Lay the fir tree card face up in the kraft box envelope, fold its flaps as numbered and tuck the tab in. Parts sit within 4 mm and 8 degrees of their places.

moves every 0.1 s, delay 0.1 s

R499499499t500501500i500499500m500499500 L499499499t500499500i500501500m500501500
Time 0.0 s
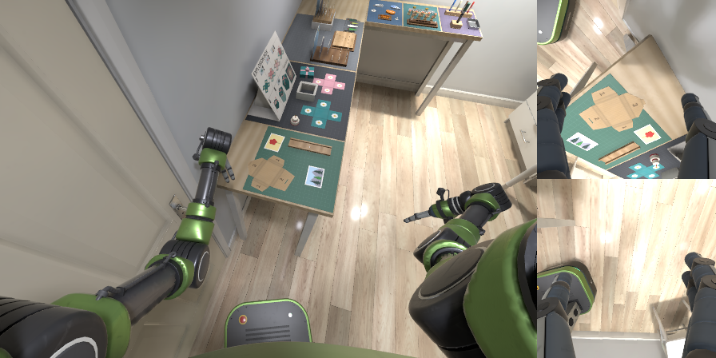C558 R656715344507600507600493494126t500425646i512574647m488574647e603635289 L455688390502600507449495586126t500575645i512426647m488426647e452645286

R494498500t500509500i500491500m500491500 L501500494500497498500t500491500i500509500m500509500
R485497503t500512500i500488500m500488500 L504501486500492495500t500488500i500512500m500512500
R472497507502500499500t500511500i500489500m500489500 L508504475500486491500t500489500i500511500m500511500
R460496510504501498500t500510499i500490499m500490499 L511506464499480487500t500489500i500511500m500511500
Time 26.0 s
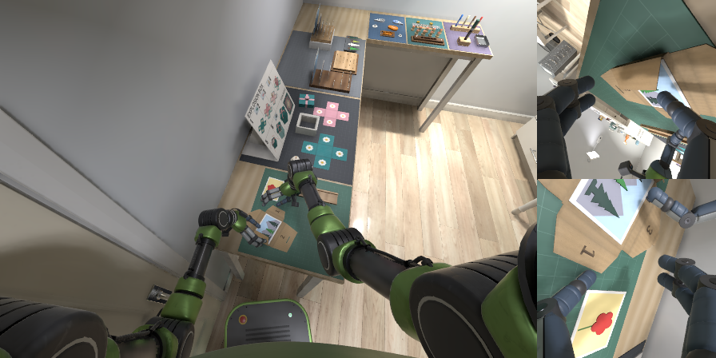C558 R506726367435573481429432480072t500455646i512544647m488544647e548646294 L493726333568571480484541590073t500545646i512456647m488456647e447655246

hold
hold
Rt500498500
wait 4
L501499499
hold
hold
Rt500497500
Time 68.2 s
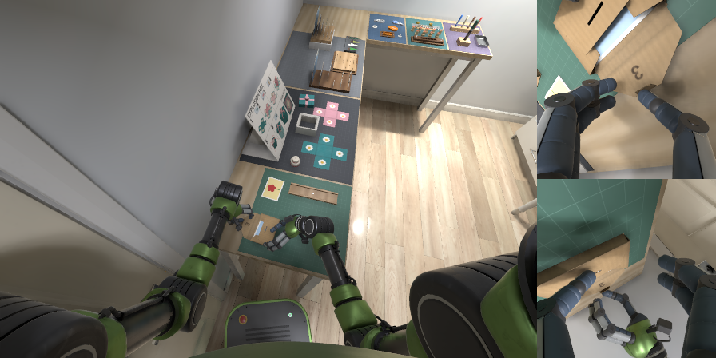C558 R505725330426565484479454414072t500455645i512544647m488544647e560655243 L478728352539590520419544461025t500522646i512480647m488480647e452653266

L511483495
L514483494t500496499
L517485493
L520488492
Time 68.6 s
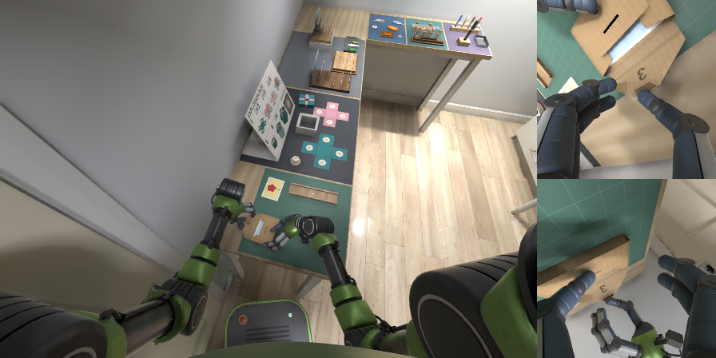C558 R505725330426565484479454414073t500454645i512544647m488544647e560655243 L481723351539590519419543461023t500520645i512480647m488480647e452653265

L522491492
L524495492
L524500492
Rt500487500 L523504492
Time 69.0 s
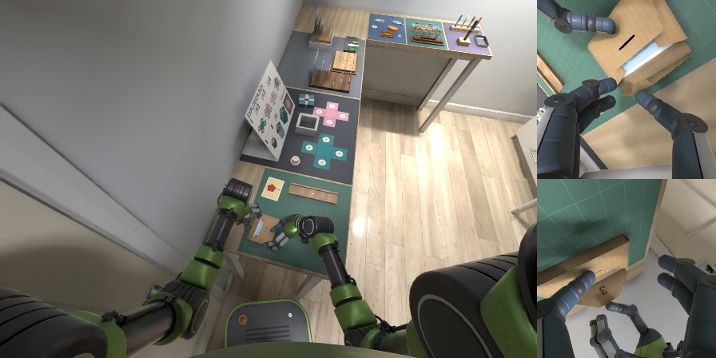C558 R505725330426565484479454413073t500454645i512544647m488544647e559655244 L488721348539590519419544460022t500519645i512480647m488480647e453653264

L520508493t500500501
L518510494
L514512495t500501501
L511512496
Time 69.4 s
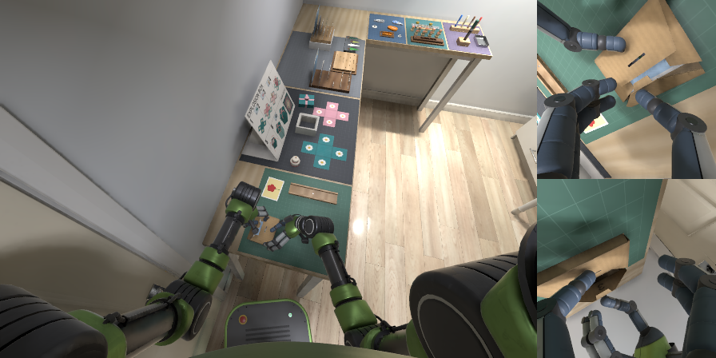C558 R505725330426565484479454413073t500454646i512544647m488544647e559655244 L494723346539590519419544460022t500520646i512480647m488480647e455653264

Rt500487499 L508510497
L504507498501500499500
L497505496502500496500t500501500
L488504494504500493500
